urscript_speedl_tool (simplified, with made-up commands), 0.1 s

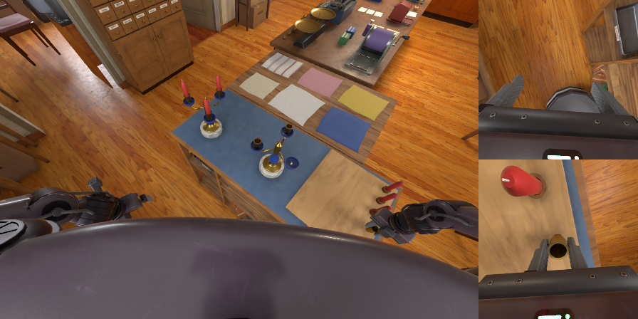R 531 729 88, 1 100 0, 61 -1 -80, 29. L -378 613 146, -16 95 26, 86 1 51, 110. Base. Camera 1536, 0 87 48, 100 0 0

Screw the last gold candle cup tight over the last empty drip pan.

right: speedl(in_tool([0.026, -0.138, -0.102, 0.00, 0.01, -0.42]), a=5)
right: rq_move(201)
left: speedl(in_tool([-0.003, -0.001, -0.003, 0.00, 0.00, 0.00]), a=5)
left: rq_move(0)
set_base([0.000, 0.000, 0.00])
